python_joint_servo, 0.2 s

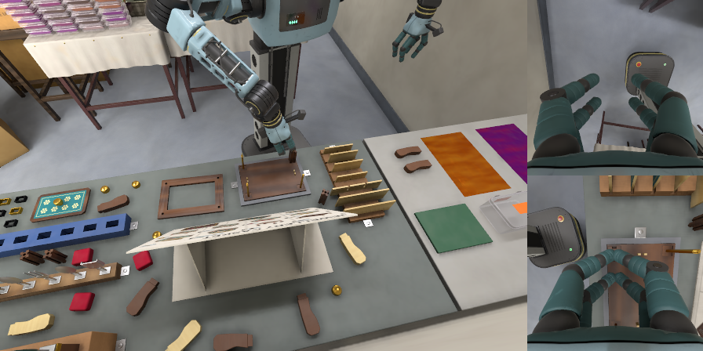R joints -55 125 32 106 123 -42 38, 472 -234 83, 10 36 -93, 97 -24 1, 0, tips 19 -6 130, 19 4 129, -19 6 131, -19 -6 131. L joints 109 98 -99 138 -85 98 -50, 310 339 181, 0 0 -100, 0 -100 0, 39, tips 19 28 131, 19 -28 131, -19 -28 131, -19 28 131. Torso joints 675. Base. Camera 924 -517 691, -52 23 -82, 41 91 -1
right.servo_j([-0.968, 2.181, 0.565, 1.847, 2.138, -0.740, 0.668])
right.gripper.move(0.000)
right.move_thumb(0.019, -0.006, 0.130)
right.move_index(0.019, 0.004, 0.129)
right.move_middle(-0.019, 0.006, 0.131)
right.move_ring(-0.019, -0.006, 0.131)
left.servo_j([1.900, 1.708, -1.735, 2.401, -1.481, 1.713, -0.868])
left.gripper.move(0.039)
left.move_thumb(0.019, 0.028, 0.131)
left.move_index(0.019, -0.028, 0.131)
left.move_middle(-0.019, -0.028, 0.131)
left.move_ring(-0.019, 0.028, 0.131)
torso.move(0.675)
base.move(0.000, 0.000, 0.000)

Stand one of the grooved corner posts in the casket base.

right.servo_j([-0.990, 2.204, 0.551, 1.831, 2.163, -0.713, 0.646])
right.move_thumb(0.019, -0.003, 0.129)
right.move_index(0.019, -0.002, 0.128)
right.move_middle(-0.019, -0.003, 0.127)
right.move_ring(-0.019, 0.003, 0.127)
left.servo_j([1.898, 1.699, -1.737, 2.392, -1.481, 1.711, -0.868])
left.move_thumb(0.019, 0.029, 0.131)
